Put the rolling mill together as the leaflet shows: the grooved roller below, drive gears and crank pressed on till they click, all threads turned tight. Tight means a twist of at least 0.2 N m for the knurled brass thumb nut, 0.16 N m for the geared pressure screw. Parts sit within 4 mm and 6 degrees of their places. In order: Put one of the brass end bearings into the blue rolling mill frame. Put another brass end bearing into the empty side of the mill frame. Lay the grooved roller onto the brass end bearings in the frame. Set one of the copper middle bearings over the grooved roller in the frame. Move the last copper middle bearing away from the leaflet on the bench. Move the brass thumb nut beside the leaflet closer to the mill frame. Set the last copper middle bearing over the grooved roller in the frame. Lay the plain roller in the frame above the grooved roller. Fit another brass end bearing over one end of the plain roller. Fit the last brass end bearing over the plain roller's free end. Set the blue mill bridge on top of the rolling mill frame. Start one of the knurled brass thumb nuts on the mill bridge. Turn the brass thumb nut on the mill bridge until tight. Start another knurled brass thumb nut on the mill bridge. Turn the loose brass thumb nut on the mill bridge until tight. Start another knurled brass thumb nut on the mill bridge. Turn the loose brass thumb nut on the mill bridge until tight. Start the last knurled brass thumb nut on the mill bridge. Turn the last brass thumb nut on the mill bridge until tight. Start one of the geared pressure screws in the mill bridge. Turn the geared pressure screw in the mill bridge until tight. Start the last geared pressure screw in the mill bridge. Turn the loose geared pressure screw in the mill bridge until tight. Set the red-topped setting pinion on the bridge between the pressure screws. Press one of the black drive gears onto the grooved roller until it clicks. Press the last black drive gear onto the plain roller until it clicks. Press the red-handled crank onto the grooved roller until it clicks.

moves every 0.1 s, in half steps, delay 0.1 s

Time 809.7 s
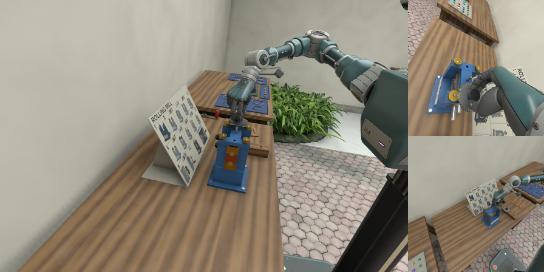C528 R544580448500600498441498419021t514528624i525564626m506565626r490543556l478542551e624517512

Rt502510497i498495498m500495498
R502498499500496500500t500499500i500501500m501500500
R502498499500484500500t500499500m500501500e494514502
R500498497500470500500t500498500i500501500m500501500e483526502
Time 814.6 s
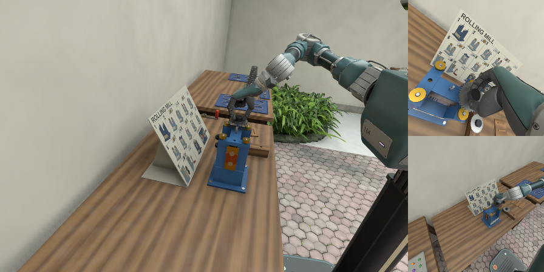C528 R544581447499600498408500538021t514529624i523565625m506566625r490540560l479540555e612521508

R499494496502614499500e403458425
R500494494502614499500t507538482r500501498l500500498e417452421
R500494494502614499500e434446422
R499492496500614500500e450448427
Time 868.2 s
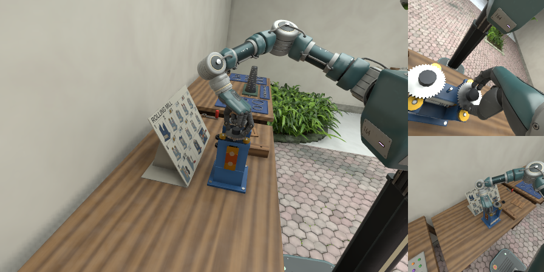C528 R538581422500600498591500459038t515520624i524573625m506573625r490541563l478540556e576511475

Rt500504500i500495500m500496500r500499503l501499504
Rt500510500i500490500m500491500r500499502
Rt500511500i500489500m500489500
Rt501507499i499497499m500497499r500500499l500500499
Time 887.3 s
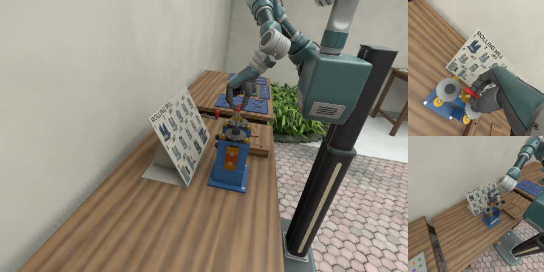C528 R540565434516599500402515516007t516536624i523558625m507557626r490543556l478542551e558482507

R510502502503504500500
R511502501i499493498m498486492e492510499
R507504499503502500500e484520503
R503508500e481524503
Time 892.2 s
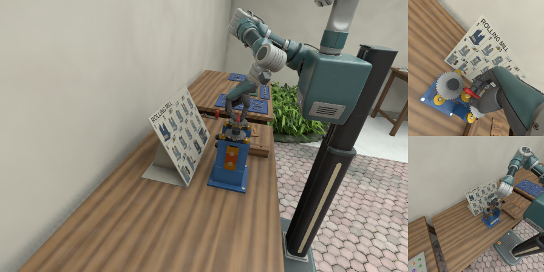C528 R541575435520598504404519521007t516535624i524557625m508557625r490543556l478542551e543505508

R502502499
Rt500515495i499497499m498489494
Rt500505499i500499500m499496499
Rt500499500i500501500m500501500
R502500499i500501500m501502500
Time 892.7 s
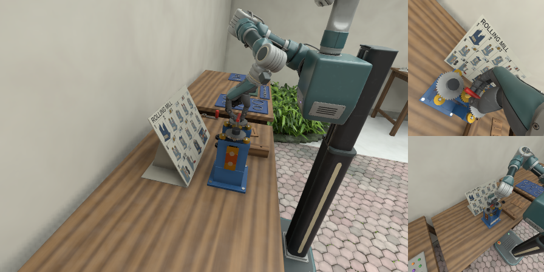C528 R541575435520598504404519521007t516534625i524557625m507556625r490543556l478542551e543505508

R503498497t500498500i500502500m501502500
R503496497t500498500i500503500m500503500
R502494499t500495500i500506500m500507500r500499501l500499501
R502490499t500490500i500511501m499512500r500499502
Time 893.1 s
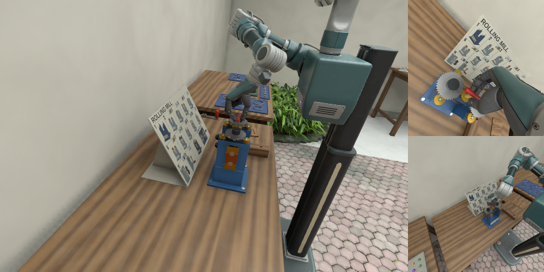C528 R541575435520598504404519521012t515532625i524559625m508559625r490543556l478542551e543505508

R503482500t500486499i500516500m499516500r500498506l501498505
R503470500500502500500t500483499i500518500m499517500r500499504l500499504
R501462504500506500500t500487500i500514500m499513500r500499507l501498504
R498460528503526500500r500499505l501498503
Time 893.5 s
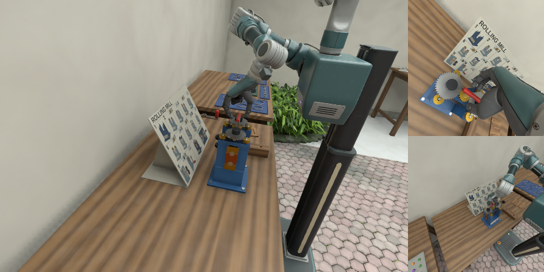C528 R541570435520598504404519522047t515516624i524578625m507578625r490541561l478540555e545503509

R496466559505550503500m500503500l501499503e527454524
R494488590507572505500e534446536
R493510607508582506500r500500501e527466546
R492534613508584506500l500501501e514498549
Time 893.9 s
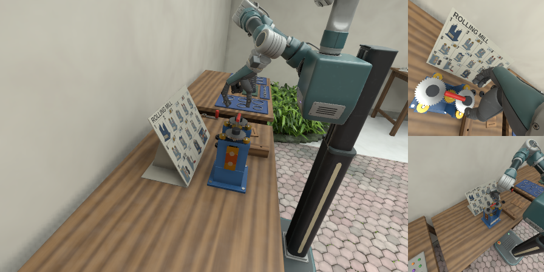C528 R540565446519598501415516550058t515510625i524583626m506583625r490540565l479538558e549495513

R491550609508584506500e504516547
R492564600510586505500e497526542
R494572593510586505500
R494584582510586505500
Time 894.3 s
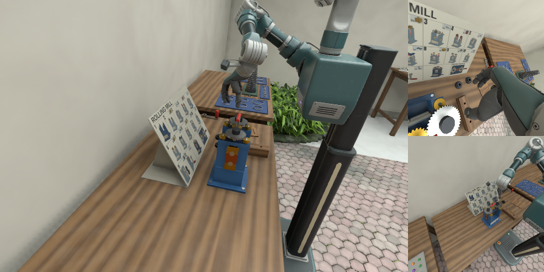C528 R538575468515599495458511590058t515510625i524583626m506583625r490540566l479539559e551497523

R496592575509584508500
R497600564509584508500
R498604552508584506500
R499610541508586506500
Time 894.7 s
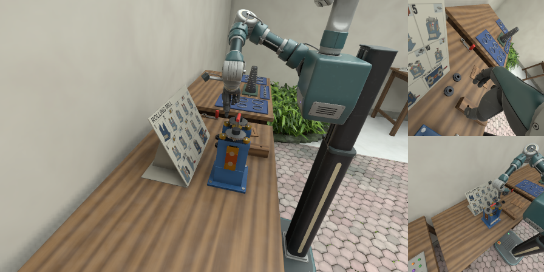C528 R536593484508600494517504598058t515510625i524583626m506583625r490540566l479539559e548508530

R501612531508584506500
R501606520508578506500
R502594511507568505500
R501574504507554505500
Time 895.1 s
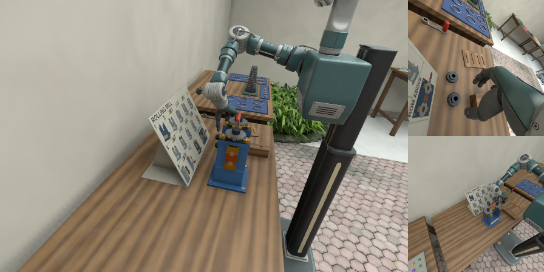C528 R536616491502600497569501572058t515510625i524583626m506583625r490540566l479539559e545524534

R501554502504538505500
R502528499501520502500
hold
hold
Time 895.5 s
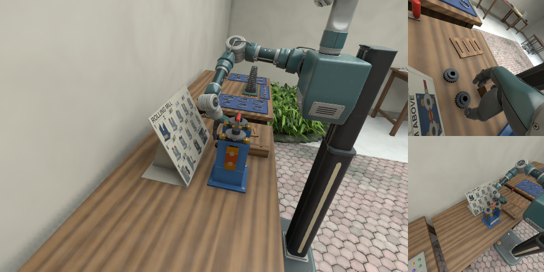C528 R535628492500600500587500549058t515510625i524583626m506583625r490540566l479539559e544533535

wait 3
R500498497
hold
hold
R502500496
hold
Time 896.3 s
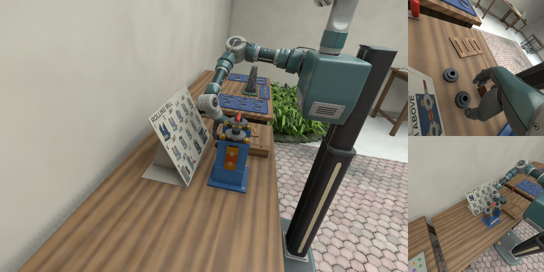C528 R535628492500600500587500549058t515510625i524583626m506583625r490540566l479539559e544533535

R500502497
R497516500
R494534500501500502500
R494542500
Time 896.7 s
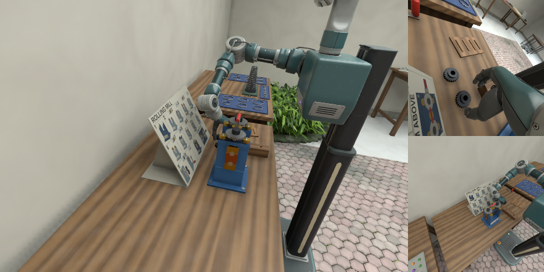C528 R535629492500600500587500549058t515510625i524583626m506583625r490540566l479539559e544534534

R496540498
R499534498
R500530497e503532503
R502518499
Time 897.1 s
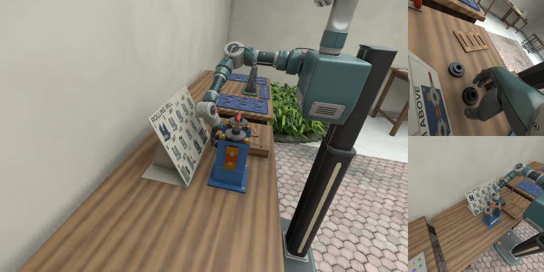C528 R534637492500600500587500549058t515510625i524583626m506583625r490540566l479539559e543540532

hold
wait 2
Rt500502500i500497500m500497500
Rt500504500i500495500m500495500
Rt500504500m500495500
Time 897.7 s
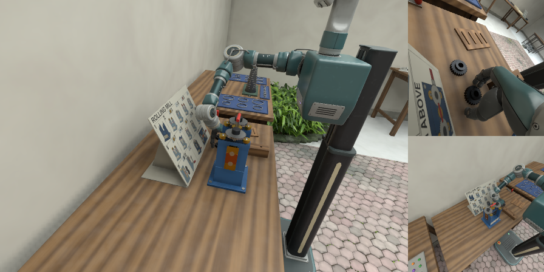C528 R534640492500600500587500549056t515511625i524582626m506582625r490540566l479539559e543543533

Rt500504500i500495500m500495500
Rt500504500i500495500m500495500
Rt500504500i500495500m500495500
Rt500504500i500494500m500495500
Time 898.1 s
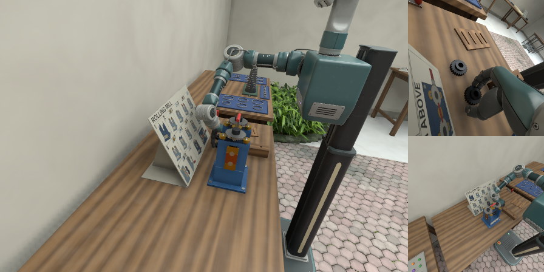C528 R534639492500600500587500549045t515515625i524576626m506576625r490540566l479539559e543543533

Rt500505500i500494500m500501500
Rt500505500i500494500m500502500
Rt500505500i500499500
Rt500506499i499497499m500496499
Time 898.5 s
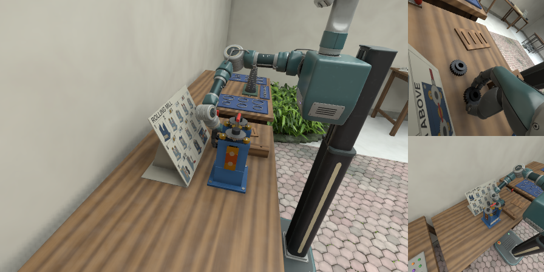C528 R534639492499600500587500549039t515519625i524571626m506575625r490540566l479539559e543543533

Rt501516497i498492498m500490498r500500497l500500498
Rt502524493i498486496m499487496
Rt502525493i498485496m499488497r500500497l501500497
Rt502526492i498484496m500488496r500500497
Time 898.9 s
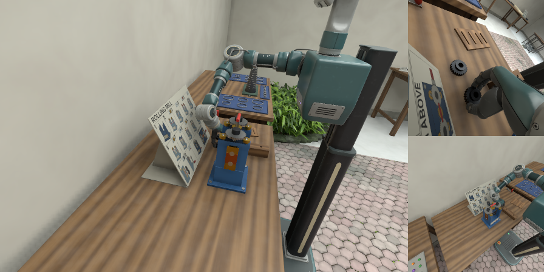C528 R534640492499600500587500549034t515521624i524570625m506571625r490540563l479539557e543543533

R500492497r500500497l501501498
R500484497r500500497l500500498
R500474497t502526493r500500497l500500498
R502466499
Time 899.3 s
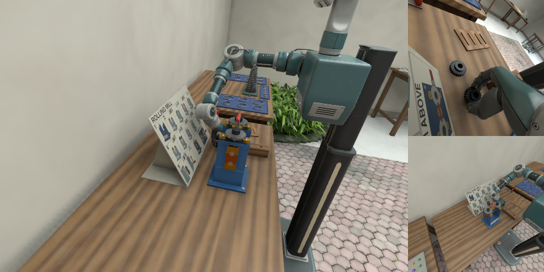C528 R534637492500600500587500549034t515521624i524570625m507571625r490540560l479540554e543541533

R502462499r500501497l500501498
R503466497500502500500
R502478496
Rr499501499l500501499
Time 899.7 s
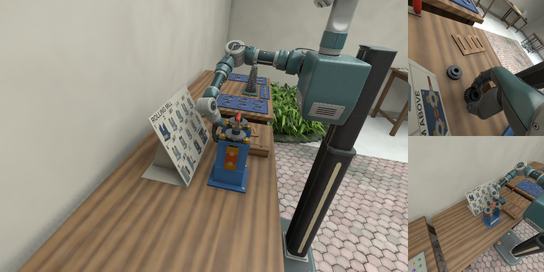C528 R534631492499600500588501548034t515521624i524570625m507571625r490541557l479541552e544538535

R502498499
hold
Rr500501499l500501499
hold
R502500499
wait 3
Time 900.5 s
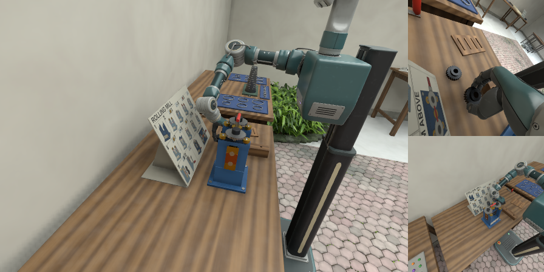C528 R534631492500600500588500548034t515521624i524570625m507571625r490542556l478542551e544537535

R513490491477502501500
R524482482454506503500
R530476479440510504500
R533476477436510506500
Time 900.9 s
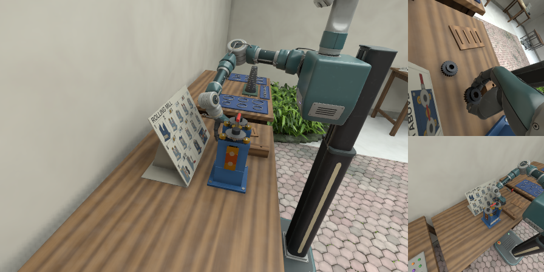C528 R536629490498598481589511545034t515521624i524570625m507571625r490542556l478542551e548537542

R532476472435508504500
R530478471435508504500
R529480469435510504500e579536572
R531482468433510505500
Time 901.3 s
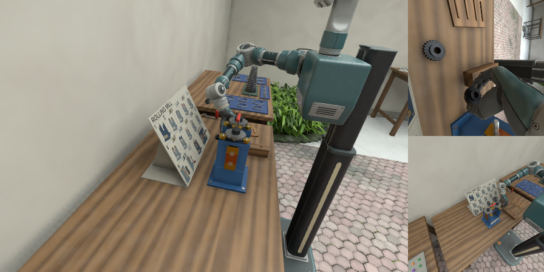C528 R543623482491576435591533526034t515521624i524570625m507571625r490542556l478542551e566544565

R529482467433510505500
R529484464435508504500
R527484461435508504500
R524488458435508504500
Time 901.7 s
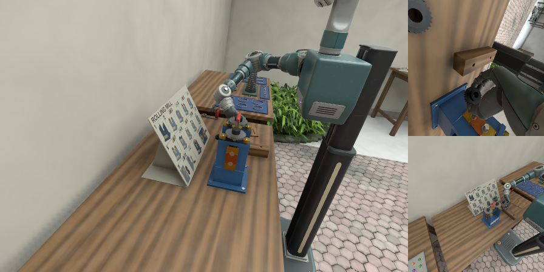C528 R547618475485544411590543506034t515521624i524570625m507571625r490542556l478542551e578552572

R516492457437510504500
R510496460443508505500
R505498472464506505500t504526493i499485496m499488496r500501500
R502498487486502502500
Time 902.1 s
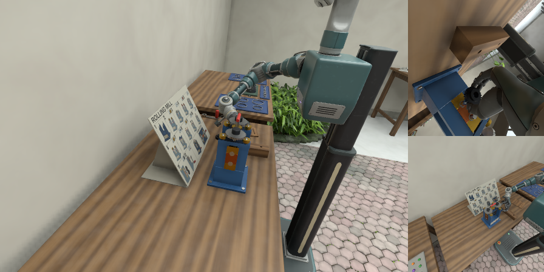C528 R550615467478504402589543482034t515521624i524570625m507571625r490542556l478542551e587566573

hold
hold
R498498501
R495498504
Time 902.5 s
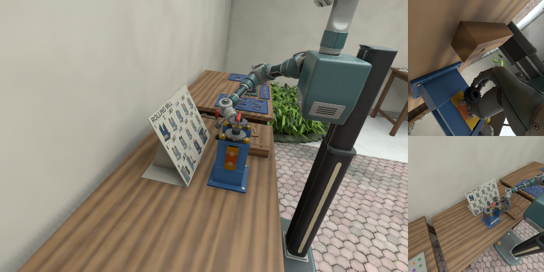C528 R549615467478502402588543481034t517521624i525570625m506571625r490543556l478542551e588568572

R493496504
R491496502t501526492
R493496495
R497498487
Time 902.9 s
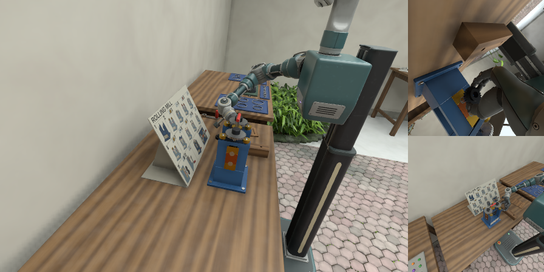C528 R548614468478502402588543481034t517521624i525570625m506571625r490543556l478542551e588568572

R500500484
R499500487
R499500490
R501498492
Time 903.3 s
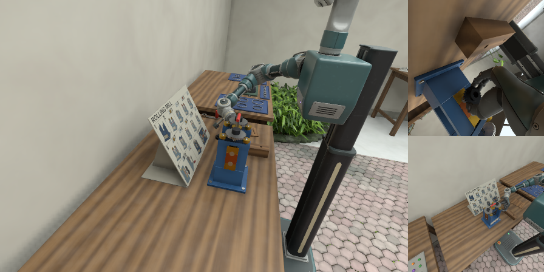C528 R547614465478502402588543481034t516521624i525570625m506571625r490543556l478542551e586568571

R501498492
R501498492
R499500493e493496498
R499500493
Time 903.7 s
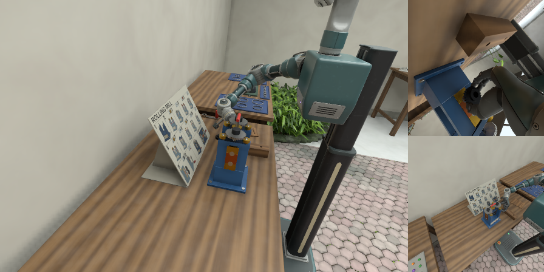C528 R547614464478502402588543481034t516521624i525570625m506571625r490543556l478542551e586569571

hold
R502498496
Rt500526493i497485496
hold
R502500496t501530491i497483495m500486496
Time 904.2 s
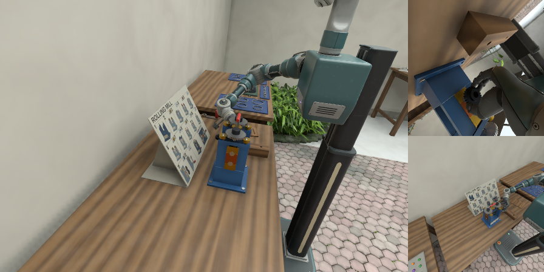C528 R547614464478502402588543481034t516521624i525570625m506571625r490543556l478542551e585568571

R499500490t503537487i497479494m499483494
R498498483t503538486i497478493m499482493
R496498477t503540485i497477493m499481493
R497498476
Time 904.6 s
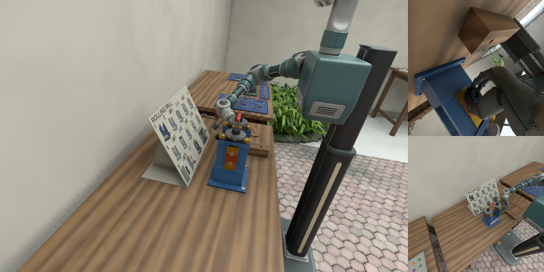C528 R546614462478502402588542481033t515521624i525569626m505570625r490543556l478542551e584569570

R497498476
R497498479
R497498481
R498498483
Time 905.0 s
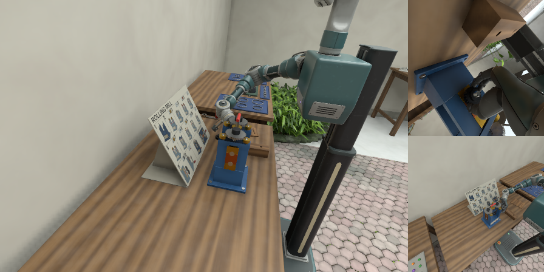C528 R545614458478502402588542481033t514521624i525569626m505570625r490543556l478542551e581570568

R498500483
R498500483
R498498483
R497498479t506540485
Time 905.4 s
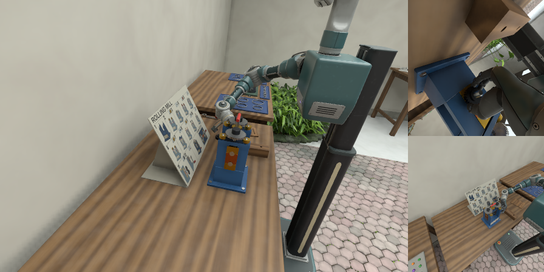C528 R545615456478502402588542481033t514521624i525569626m505570625r490543556l478542551e579571566

R496498474
R496498471
R495498470
R495498473
